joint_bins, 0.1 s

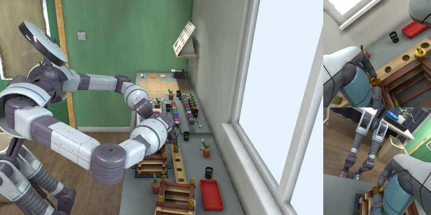R joints 107 37 -90 103 118 -89 -95, 567 -66 117, 0 -1 -100, -93 37 -1, 11, tips 24 36 133, 26 80 135, 9 55 93. L joints 96 42 -80 118 39 -83 74, 697 66 117, 1 0 -100, -100 3 -1, 11, tips 24 -36 133, 26 -81 135, 9 -54 92. Torso joints 442. Base. Camera 602 -1278 976, 5 91 -42, 100 -4 3

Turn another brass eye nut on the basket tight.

127 131 129 130 128 135 138 15 128 126 128 128 129 128 128 128 128 128 130 128 128 131 137 116 16 128 129 128 128 127 128 128 128 128 128 128 128 128
